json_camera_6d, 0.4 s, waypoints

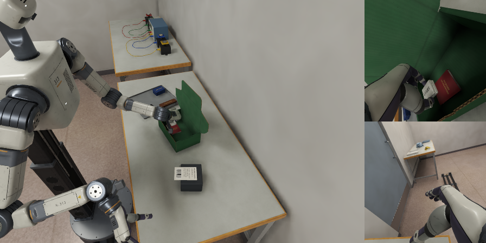R -117 380 706, 77 46 45, 1 69 -72, 96, tips 15 -12 123, 21 106 124, 4 106 125, -13 107 122, -28 104 102. L -62 0 1337, -24 31 92, -88 32 -34, 18, tips 15 -24 124, 16 -69 125, 7 -45 63, -10 -43 56, -22 -42 51. Base. Camera 1807, 0 -73 -69
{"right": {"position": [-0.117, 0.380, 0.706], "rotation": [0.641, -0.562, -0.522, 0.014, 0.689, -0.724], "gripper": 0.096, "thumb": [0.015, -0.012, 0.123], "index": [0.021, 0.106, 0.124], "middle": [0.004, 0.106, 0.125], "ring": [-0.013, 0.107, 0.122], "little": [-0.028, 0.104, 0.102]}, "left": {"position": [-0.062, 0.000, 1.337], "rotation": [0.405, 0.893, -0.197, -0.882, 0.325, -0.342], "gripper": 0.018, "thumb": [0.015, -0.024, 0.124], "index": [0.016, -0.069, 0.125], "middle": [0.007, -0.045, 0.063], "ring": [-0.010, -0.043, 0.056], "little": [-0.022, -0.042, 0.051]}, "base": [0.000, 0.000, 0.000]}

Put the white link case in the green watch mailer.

{"right": {"position": [-0.117, 0.380, 0.706], "rotation": [0.641, -0.562, -0.522, 0.014, 0.689, -0.724], "gripper": 0.096, "thumb": [0.015, -0.012, 0.123], "index": [0.021, 0.106, 0.124], "middle": [0.004, 0.106, 0.125], "ring": [-0.013, 0.107, 0.122], "little": [-0.028, 0.104, 0.102]}, "left": {"position": [-0.062, 0.037, 1.373], "rotation": [0.404, 0.893, -0.197, -0.882, 0.324, -0.342], "gripper": 0.003, "thumb": [0.017, -0.041, 0.119], "index": [0.018, -0.052, 0.120], "middle": [0.007, -0.045, 0.063], "ring": [-0.010, -0.043, 0.056], "little": [-0.021, -0.041, 0.051]}, "base": [0.000, 0.000, 0.000]}
